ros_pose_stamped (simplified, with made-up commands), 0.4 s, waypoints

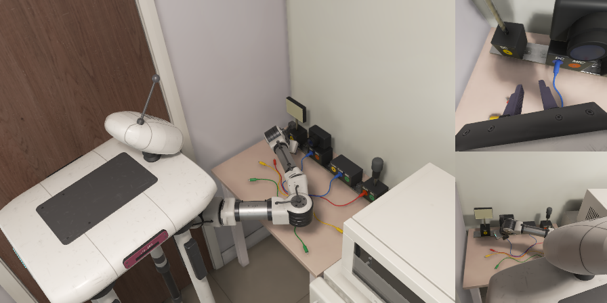R 800 59 77, 54 16 -83, 30 -96 1, 32. Base. Camera -215 -918 1378, 43 61 -67, 73 -67 -14
pose: {position: {x: 0.8004, y: 0.0586, z: 0.0771}, orientation: {x: -0.945, y: -0.145, z: -0.292, w: 0.038}}
gripper: {position: 0.0317}
base: {forward: 0.0000, left: 0.0000, turn_left: 0.000}

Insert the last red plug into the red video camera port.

pose: {position: {x: 0.7607, y: 0.0994, z: 0.0553}, orientation: {x: -0.901, y: -0.319, z: -0.278, w: 0.093}}
base: {forward: 0.0001, left: 0.0000, turn_left: 0.000}
